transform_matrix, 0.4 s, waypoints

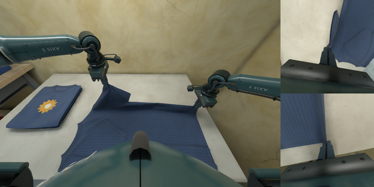R 435 -325 862, 5 1 -100, 100 0 5, 3. L 486 179 987, 7 0 -100, -100 -1 -7, 3. Base. Head 0 46. Camera 110 0 1306, 70 0 -72, 0 -100 0
right matrix: 0.000 0.999 0.045 0.435 1.000 0.000 0.009 -0.325 0.009 0.045 -0.999 0.862; gripper: 0.003
left matrix: 0.010 -0.997 0.074 0.486 -1.000 -0.011 -0.002 0.179 0.003 -0.074 -0.997 0.987; gripper: 0.003
base: 0.000 0.000 0.000
head: 0.001 0.799

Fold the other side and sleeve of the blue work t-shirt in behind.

right matrix: -0.001 0.995 0.100 0.423 1.000 0.000 0.009 -0.324 0.009 0.100 -0.995 0.865; gripper: 0.000
left matrix: 0.012 -0.996 0.087 0.444 -1.000 -0.012 -0.001 0.180 0.002 -0.087 -0.996 0.995; gripper: 0.000
head: 0.001 0.797
